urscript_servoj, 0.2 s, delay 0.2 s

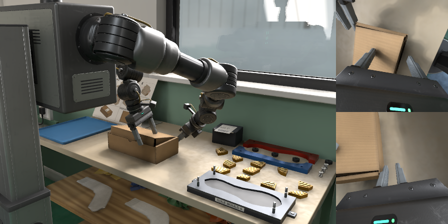R joints 70 18 -103 61 -31 23 41, 608 -35 863, 3 70 -71, 99 8 12, 20. L joints 80 10 -108 110 -60 -32 96, 444 10 901, 25 -25 -94, -97 -8 -24, 88. Torso joints 829. Base. Camera -444 -859 1346, 73 63 -26, 65 -76 1
servoj([1.2204, 0.3140, -1.7991, 1.0666, -0.5418, 0.3996, 0.7089]) # right
rq_move(208) # right
servoj([1.3910, 0.1786, -1.8894, 1.9208, -1.0557, -0.5671, 1.6784]) # left
rq_move(52) # left
set_torso([0.829])
set_base([0.000, 0.000, 0.0000])

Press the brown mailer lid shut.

servoj([1.3056, 0.4309, -1.8442, 1.1989, -0.4380, 0.2177, 0.6039]) # right
rq_move(173) # right
servoj([1.3544, 0.1822, -1.8976, 1.8668, -1.0221, -0.5457, 1.6175]) # left
set_torso([0.828])
set_base([0.000, 0.000, 0.0002])
